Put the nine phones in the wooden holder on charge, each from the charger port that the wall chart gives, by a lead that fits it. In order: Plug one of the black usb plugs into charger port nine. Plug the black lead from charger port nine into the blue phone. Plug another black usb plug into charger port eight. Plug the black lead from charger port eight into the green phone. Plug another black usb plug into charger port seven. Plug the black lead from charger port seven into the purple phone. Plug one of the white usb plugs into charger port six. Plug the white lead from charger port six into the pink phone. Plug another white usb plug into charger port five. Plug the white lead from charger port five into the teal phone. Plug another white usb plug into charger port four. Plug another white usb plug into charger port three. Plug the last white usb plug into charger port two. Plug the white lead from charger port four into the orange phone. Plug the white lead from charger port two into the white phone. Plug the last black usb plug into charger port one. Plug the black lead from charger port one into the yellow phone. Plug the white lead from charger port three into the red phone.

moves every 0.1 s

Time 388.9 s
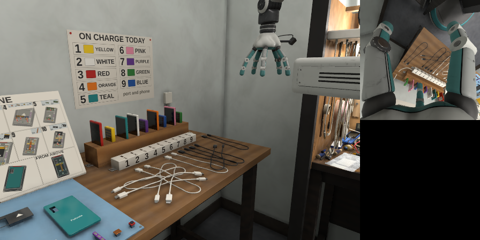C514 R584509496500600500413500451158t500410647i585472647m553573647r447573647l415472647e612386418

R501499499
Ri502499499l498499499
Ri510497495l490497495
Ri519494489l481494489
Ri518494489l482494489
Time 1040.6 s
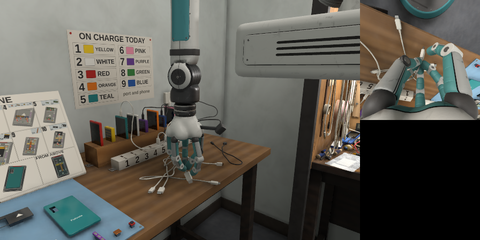C514 R500571407500600500403500475001t500494645i536488646m506506645r494510646l491499646e511407402

Ri510497500
Ri509497500
hold
hold
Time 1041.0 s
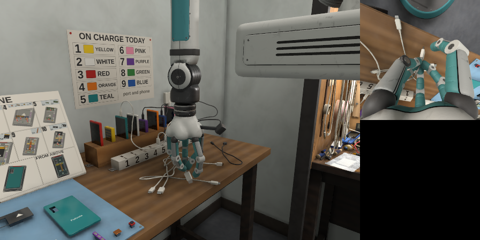C514 R500571407500600500403500475001t500494645i547485647m506506645r494510646l491499646e511407402

hold
Rm491490491
hold
hold
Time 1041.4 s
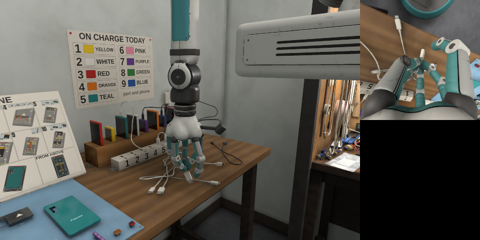C514 R500571407500600500403500475001t500494645i548484647m505506645r494510646l491499646e511407402

hold
hold
hold
hold
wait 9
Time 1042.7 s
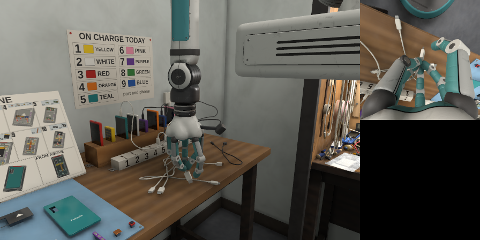C514 R500571407500600500403500475001t500494644i548484647m505506645r494510646l491499646e511407402

hold
hold
hold
hold
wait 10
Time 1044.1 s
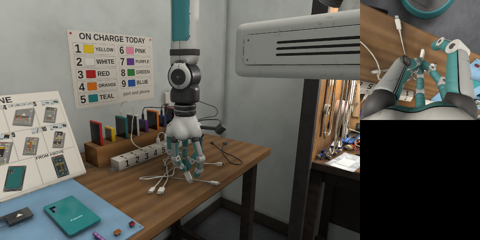C514 R500571407500600500403500475001t500494644i548484647m505506645r494510646l491499646e511407402

hold
hold
hold
hold
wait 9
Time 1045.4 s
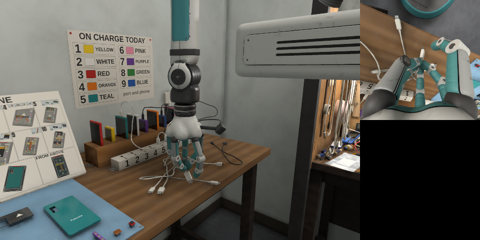C514 R500571407500600500403500475001t500494644i548484647m505506645r494510646l491499646e511407402

hold
hold
hold
hold
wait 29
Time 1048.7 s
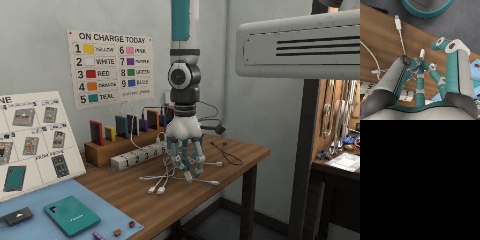C514 R500571407500600500403500475001t500494644i548484647m505506645r494510646l491499646e511407402

R500491519500501500500
R499483540501504500500
R498478553503510501500
R496478556505515502500m492490491
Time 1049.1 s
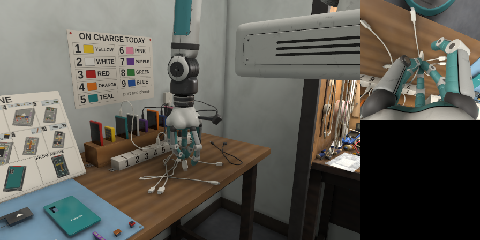C514 R500565421500600502402500482000t500494644i548484647m505506644r495510646l491500645e518403407

R488481556507516502500
R481486556509515501500
R474491555510513501500
R469495553511511501500
